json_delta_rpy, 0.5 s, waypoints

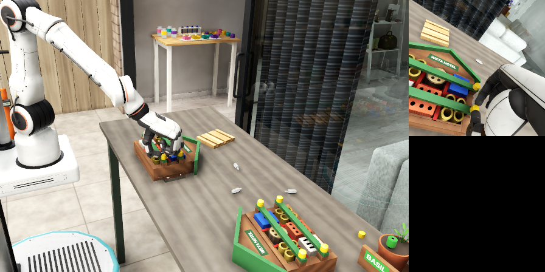R 446 -317 84, 0 0 -100, 97 -26 0, 3, tips 24 47 154, 26 82 157, 9 62 100, -14 57 89, -31 56 80. Base. Camera 47 -1358 720, 42 79 -44, 89 -45 4

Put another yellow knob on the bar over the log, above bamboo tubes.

{"arm": {"position": {"x": 0.0, "y": 0.0, "z": 32.0}, "grip": 0.12, "thumb": {"thumb_x": -0.5, "thumb_y": -10.0, "thumb_z": 0.9}, "index": {"index_x": -1.4, "index_y": 11.8, "index_z": -0.1}, "middle": {"middle_x": 0.0, "middle_y": -0.1, "middle_z": 3.3}, "ring": {"ring_x": 0.0, "ring_y": 0.0, "ring_z": 2.6}, "little": {"little_x": 0.0, "little_y": 0.0, "little_z": 2.0}}, "base": {"forward": 0.0, "left": 0.3, "turn_left": 0.0}}
